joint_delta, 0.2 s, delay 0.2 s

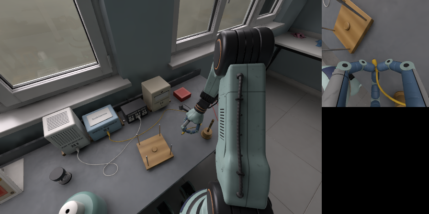R joints 42 32 114 35 54 19, 299 -182 68, -1 50 -87, -1 -87 -50, 6, tips 0 -10 131, 11 6 132, -10 6 132. Torso joints 212. Base. Camera 41 165 720, 56 -39 -74, -57 -82 0

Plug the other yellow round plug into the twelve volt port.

R490551483562477496499t500516488i478487480m522487479 B500500500
